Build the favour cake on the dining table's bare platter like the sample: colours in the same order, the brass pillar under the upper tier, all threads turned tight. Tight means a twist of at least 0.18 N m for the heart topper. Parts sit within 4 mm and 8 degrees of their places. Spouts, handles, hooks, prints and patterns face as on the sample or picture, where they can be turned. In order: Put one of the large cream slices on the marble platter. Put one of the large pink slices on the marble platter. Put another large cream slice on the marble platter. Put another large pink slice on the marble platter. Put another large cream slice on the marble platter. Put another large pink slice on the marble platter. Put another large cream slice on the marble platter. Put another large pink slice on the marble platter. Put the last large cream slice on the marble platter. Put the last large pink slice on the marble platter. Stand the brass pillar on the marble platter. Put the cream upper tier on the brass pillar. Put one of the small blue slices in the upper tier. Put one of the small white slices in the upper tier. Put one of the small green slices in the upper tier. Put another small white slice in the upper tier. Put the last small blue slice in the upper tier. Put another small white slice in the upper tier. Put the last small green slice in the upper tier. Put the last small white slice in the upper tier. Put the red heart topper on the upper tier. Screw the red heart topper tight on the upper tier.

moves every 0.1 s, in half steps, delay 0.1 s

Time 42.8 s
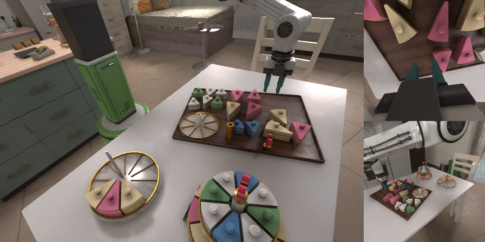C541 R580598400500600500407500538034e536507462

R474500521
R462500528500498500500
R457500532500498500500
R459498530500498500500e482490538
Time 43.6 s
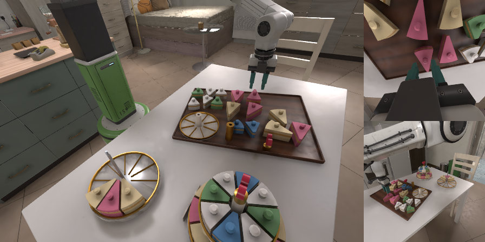C541 R568598409500600500406500535034e530506474

hold
R500500500
R500502500
R500514500
R500526500
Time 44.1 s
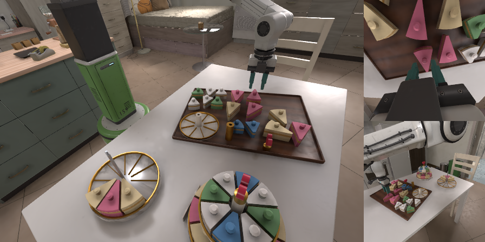C541 R568599409500600500406500535034e530506474

R500534500
R499534502500500500479
R497526501
R500514500
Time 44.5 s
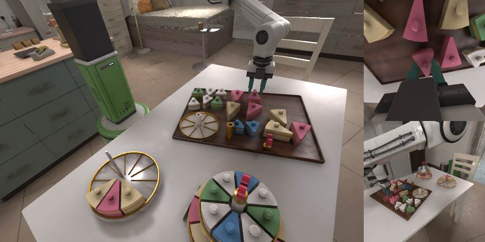C541 R568606409500600500407500535034e529510473

hold
hold
hold
hold
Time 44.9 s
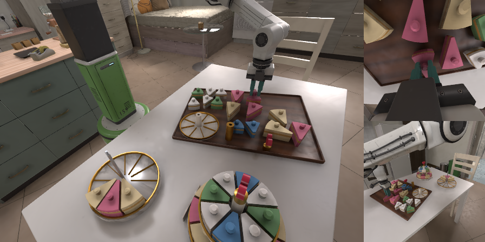C541 R568607409500600500407500535017e529511472

R500498500500500500495
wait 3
R499488502
R497474501
R498450499e505464511
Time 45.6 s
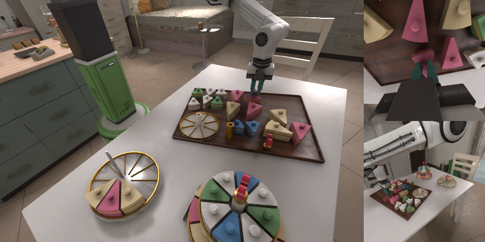C541 R568606409500600500407500536016e529511473

R492430494e506452513
R466426480500506500500e505454511
R435436464500512500500e504460508
R414458453500516500500e508474496
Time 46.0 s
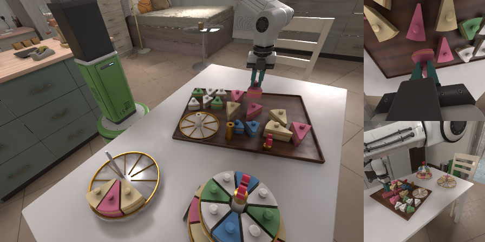C541 R563592406500600500408500538016e530500476

R405478447500516500500e512486486
R400492444501518503500
R402496445501518503500
R403498443500518500500
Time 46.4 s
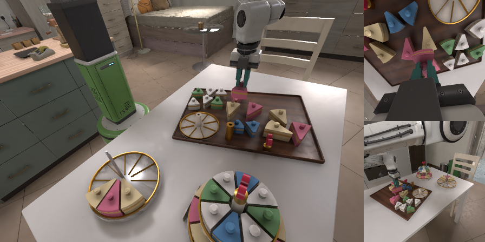C541 R545587397500600500412500548016e532499473

R400500444500518500500
R400500444500518500500
R402500445500518500500e525520430
R400500444499518502500e522524419
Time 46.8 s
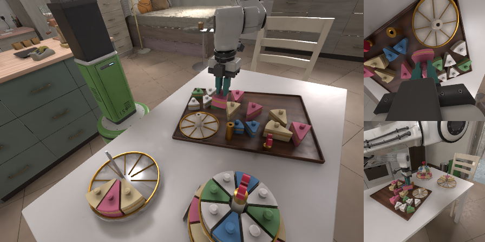C541 R522587383501600500420501560016e538504459

R402500445501518503500e520528412
R402498445500516500500e516532403
R402498445500516500500
R400498444500518500500
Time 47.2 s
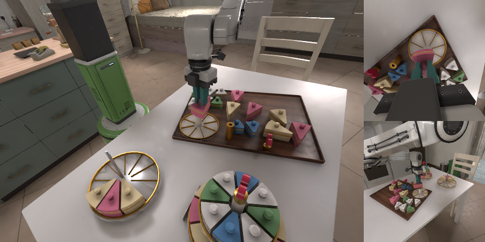C541 R501587372500600500429500570016e541510438

R403498443500518500500
R402500442500518500500
R400500444499518502500
R402500445499518502500
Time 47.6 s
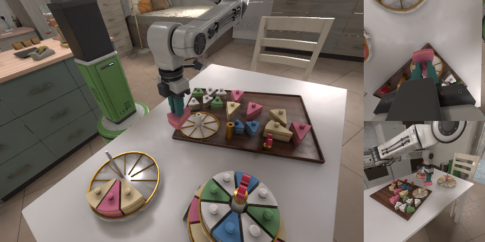C541 R483587361500600500437500578016e540516419

R402500445500518500500
R402500445500518500500e449522380
R400498444500516500500e442518385
R402498445499516502500e435514392
